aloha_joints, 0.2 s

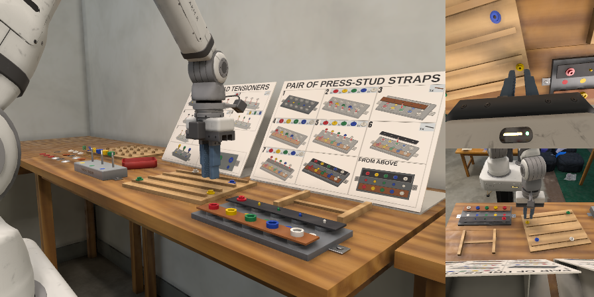R joints -23 26 108 0 46 20, 525 194 57, 0 0 -100, 6 -100 0, 16. Torso joints 400. Camera 65 -409 212, 63 77 -13, 77 -64 -2
[-0.396, 0.462, 1.878, -0.003, 0.806, 0.342, 0.15, 0.400]

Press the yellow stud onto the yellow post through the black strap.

[-0.395, 0.462, 1.879, -0.001, 0.805, 0.339, 0.15, 0.400]
